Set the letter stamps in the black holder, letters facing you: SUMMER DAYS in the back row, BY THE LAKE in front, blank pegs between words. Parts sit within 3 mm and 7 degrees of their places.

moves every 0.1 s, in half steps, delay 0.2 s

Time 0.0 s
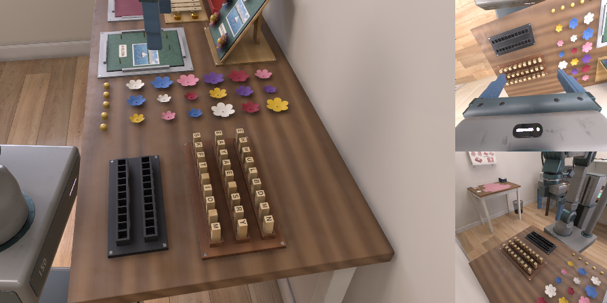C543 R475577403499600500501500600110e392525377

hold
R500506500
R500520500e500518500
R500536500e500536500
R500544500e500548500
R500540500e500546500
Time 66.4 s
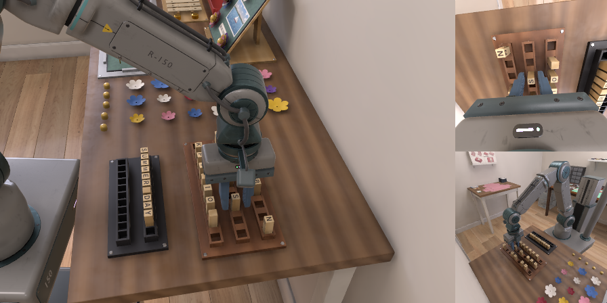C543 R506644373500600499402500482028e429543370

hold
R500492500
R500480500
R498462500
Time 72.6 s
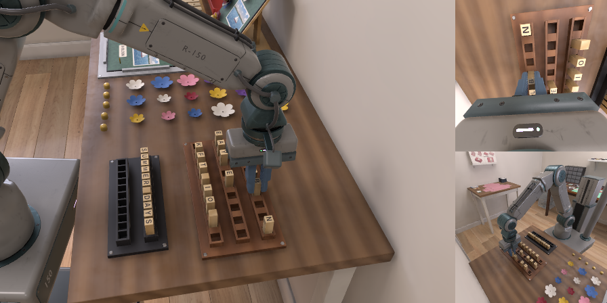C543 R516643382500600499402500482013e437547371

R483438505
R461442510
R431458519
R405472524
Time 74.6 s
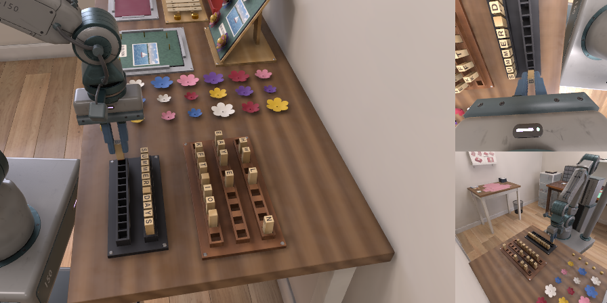C543 R451638399500600499402500482013e378536378

hold
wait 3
R500502500
R500506502
R500512502
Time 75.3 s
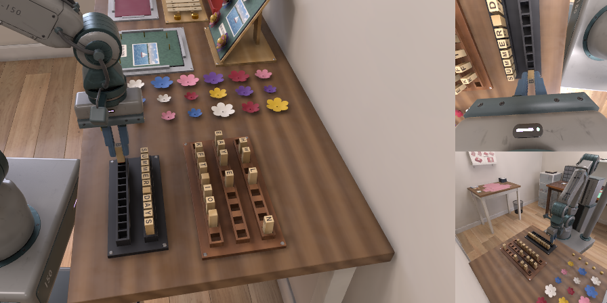C543 R451639399500600499402500482013e378536378

R500516500
R500520500
R500520500
R500516500
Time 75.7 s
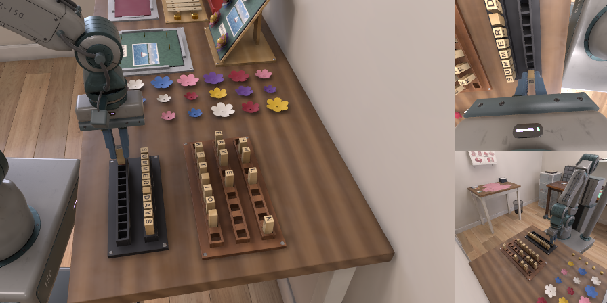C543 R451642400500600499402500482013e380536378

R500512500
hold
hold
R500506500500500500515
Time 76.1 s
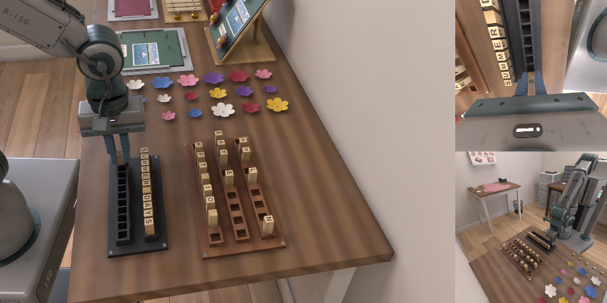C543 R451644400500600499402500482013e382535378

hold
hold
R500498500
R500494500
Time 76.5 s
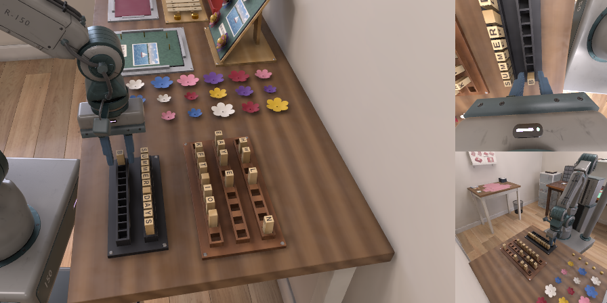C543 R451645400500600499402500482028e383535378

R500478500
R502460500
R514448501
R530448502
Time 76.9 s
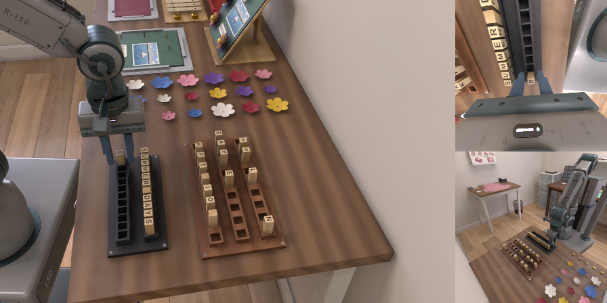C543 R451642400500600499402500482028e380536378

R557462501
R581478502
R595492503
R597498505
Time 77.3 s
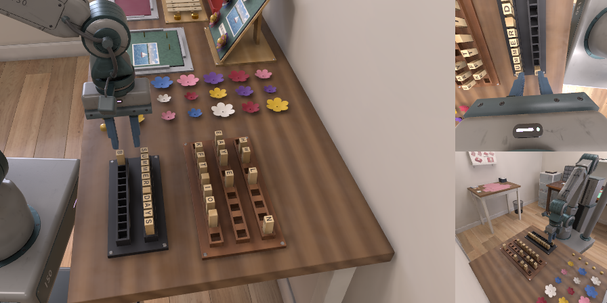C543 R459633400500600499402500482028e386535378

R595500505500500498500
R597500503
R595500503
R593500505
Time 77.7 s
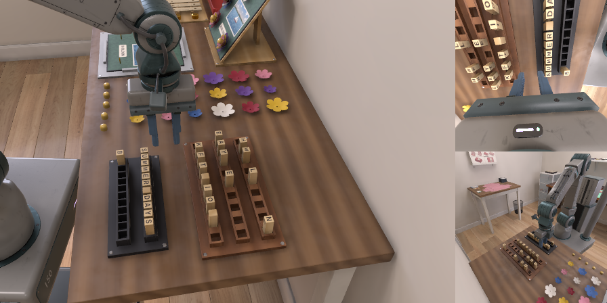C543 R478633401500600500402500482028e405536377

R583504505
R571512504
R547526501
R522540500
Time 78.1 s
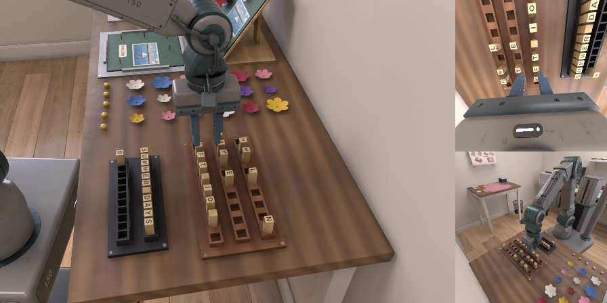C543 R496633401500600500402500482028e421540376

R506546499
R500544500
R500530500
R498516500
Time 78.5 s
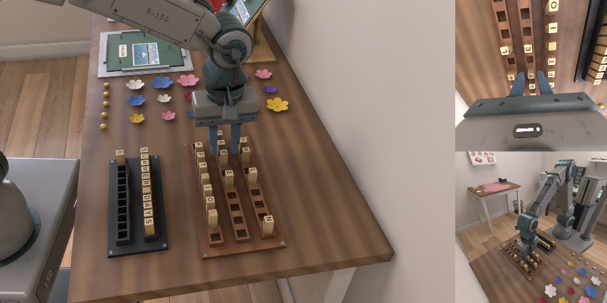C543 R501641401500600500402500482028e427542376

R500506500
hold
hold
hold
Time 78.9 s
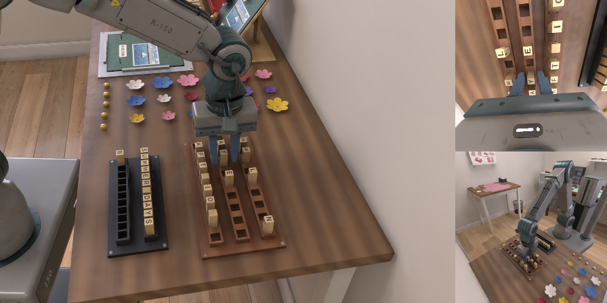C543 R501644401500600500402500482028e428542376

R500500500500500500472
hold
hold
hold
R500494500
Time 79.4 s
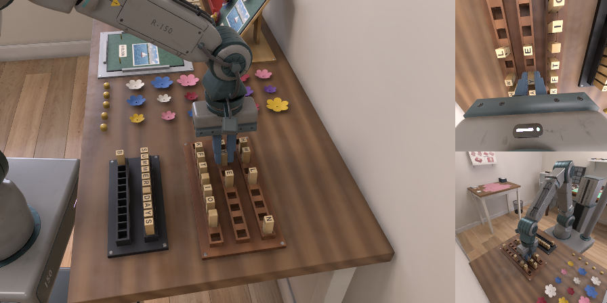C543 R501644401500600500402500482013e428542376

R500482500
R498462500
R496444499
R484436497
R464442495
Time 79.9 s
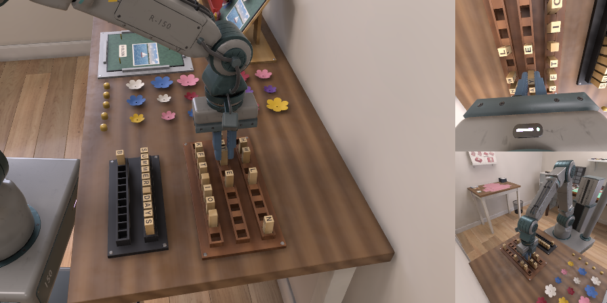C543 R501639401500600500402500482013e425541376

R436458491
R413474488
R397486485
R393494484
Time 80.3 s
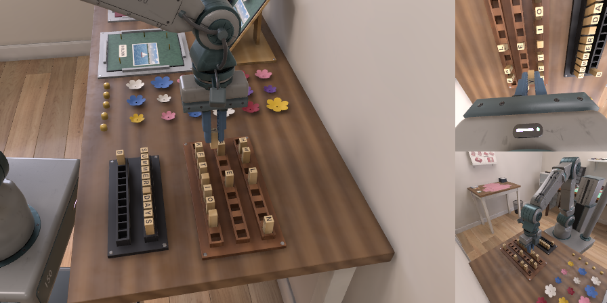C543 R489629400501600500402501482013e411537376

R393498484
R393500484
R397502485
R405506487e402512511
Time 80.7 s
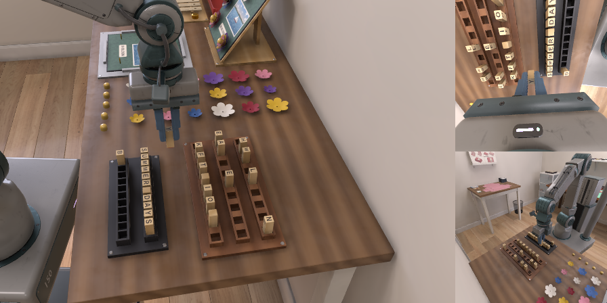C543 R470628397501600500402501482013e388535377

R428518492
R456530493
R482540496
R494546499
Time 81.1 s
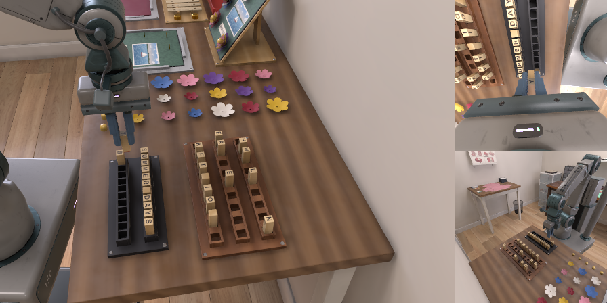C543 R453630395501600500402501482013e373537379

R500544502
R500538500
R500530500
R500524500
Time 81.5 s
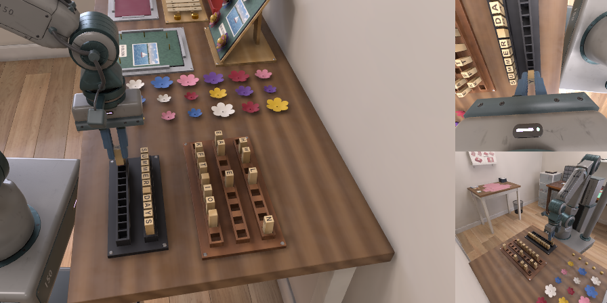C543 R452639395500600500402500482013e378536379

R500520500
R500516500
R500510500
hold
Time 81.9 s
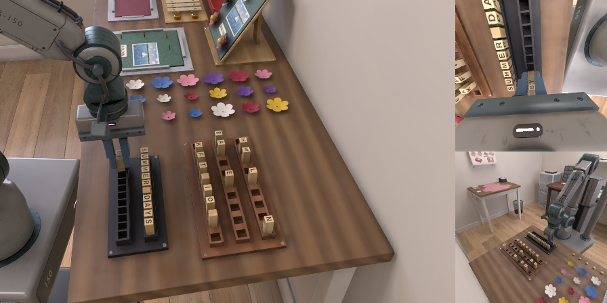C543 R452644395500600500402500482013e381536378

hold
R500502500500500500515
hold
R502502500
hold
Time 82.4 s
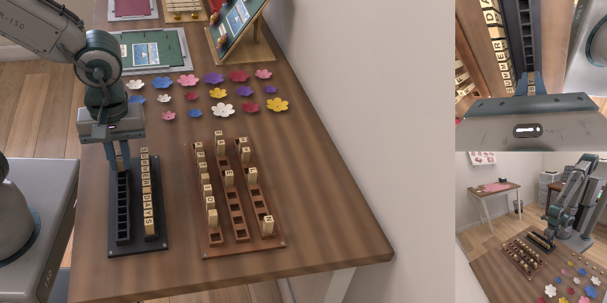C543 R452645395500600500402500481028e381536378

R500496500
R500480500
R502460498
R513448497
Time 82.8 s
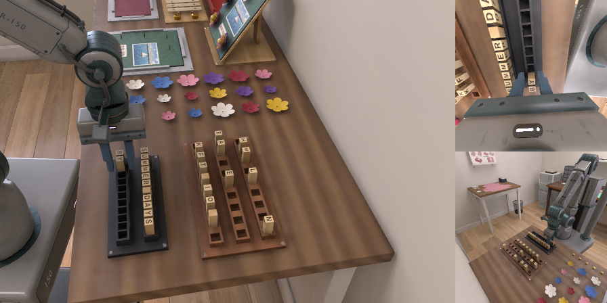C543 R452643395500600500402500482028e380536378

R528448491
R558462485
R584478480
R597492477
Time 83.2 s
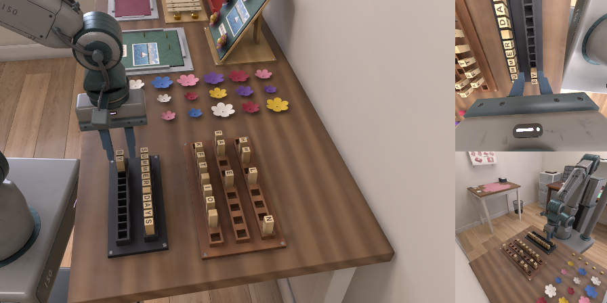C543 R456634394500600500402500481028e380536378

R599498477
R597500477
R597502477
R586506479
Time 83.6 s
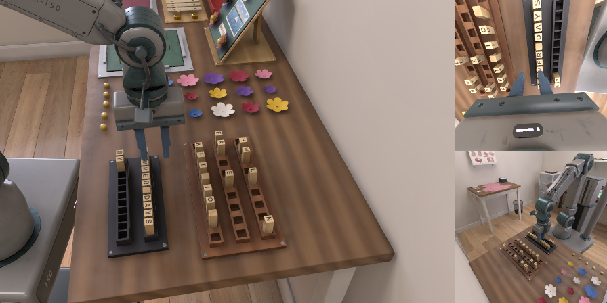C543 R475632389500600500402500481028e399535376

R571512482
R545526489
R523540497
R508546500
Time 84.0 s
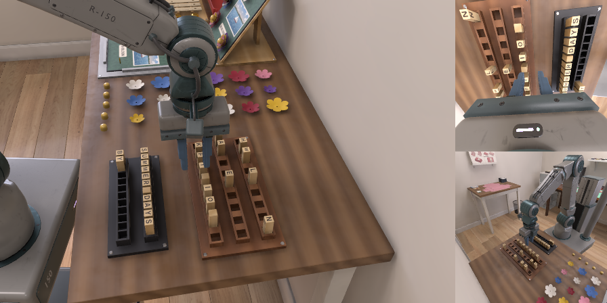C543 R491634385500600500402500482028e414538374

R502542500
R498530500
R498518500
R500506500
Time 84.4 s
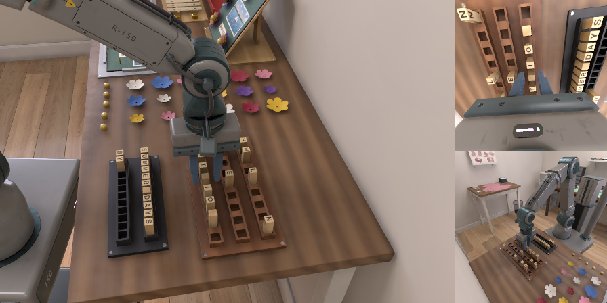C543 R493643385500600500402500481028e418539373

hold
hold
hold
R500500500500500500472
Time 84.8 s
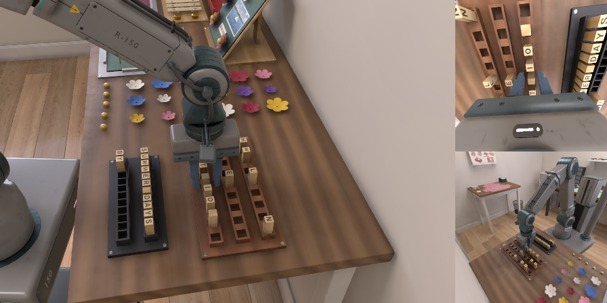C543 R493644385500600500402500481028e419539373

hold
hold
hold
R500494500
R500482500
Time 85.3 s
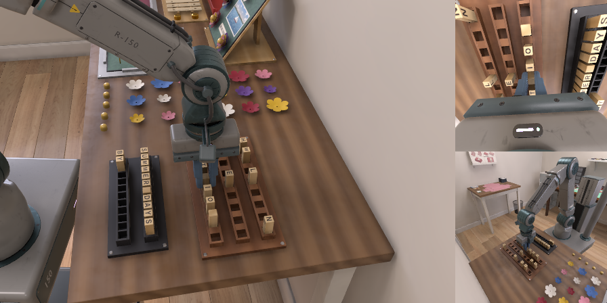C543 R493644385500600500402500481013e419539373

R498462500
R496444501
R483438503
R462442505
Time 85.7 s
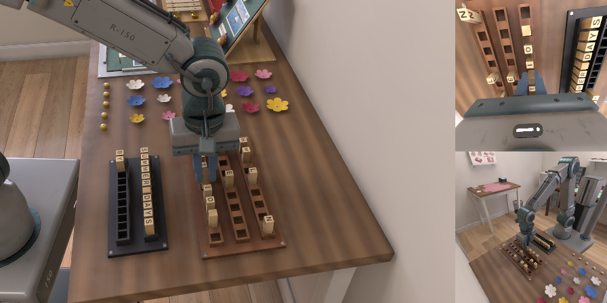C543 R492636385500600500402500482013e415538374

R433456507
R408472512
R393486515
R389496516
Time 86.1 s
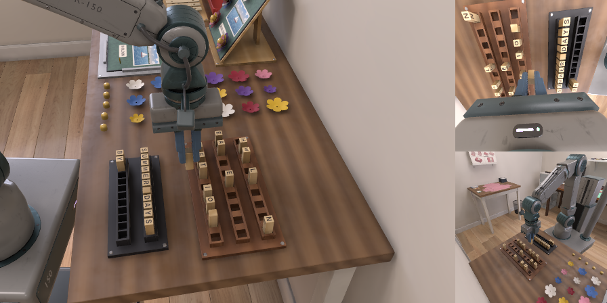C543 R480628387501600500402501481013e400535376

R393502513
R402508513e403512517
R423516509
R454530507
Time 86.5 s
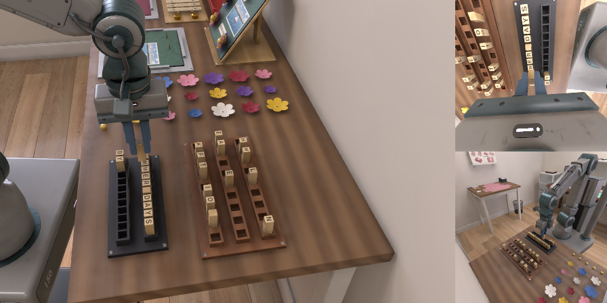C543 R457629390501600500402501482013e378536379

R481540502
R494546501
R498544500
R500538500
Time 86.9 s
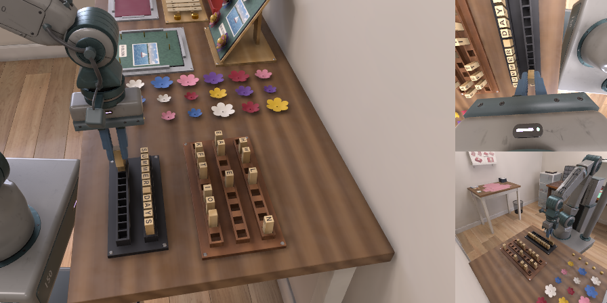C543 R453636391500600500402500481013e375537379

R502530500
R502524500
R500520500
R500516500
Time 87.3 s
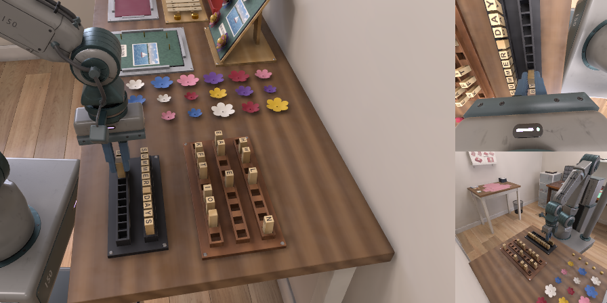C543 R453642391500600500402500482013e379536379

R500510500
hold
hold
R500502500500500500515
hold
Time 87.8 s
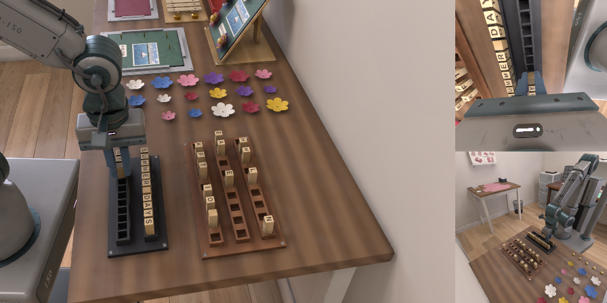C543 R453644391500600500402500481013e381536379

R500502500
hold
R500496500
R500480500
R502460498
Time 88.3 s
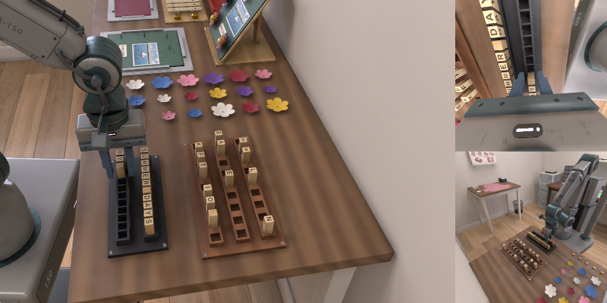C543 R453645391500600500402500481028e381536379

R512448500
R528448502
R556462503
R579478502
